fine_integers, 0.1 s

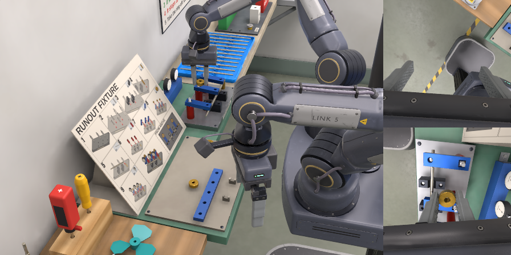R 498 -258 936, 0 1 -100, 99 16 0, 27. L 210 414 1110, 0 0 -100, 42 -91 0, 110. Base. Camera 102 1078 1775, 25 -76 -59, -96 -28 -4
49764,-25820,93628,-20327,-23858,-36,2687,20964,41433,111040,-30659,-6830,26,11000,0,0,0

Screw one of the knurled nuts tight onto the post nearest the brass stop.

50529,-29950,94555,-14837,-27692,28,133,20968,41451,111028,-30659,-6830,32,11000,9,-9,0
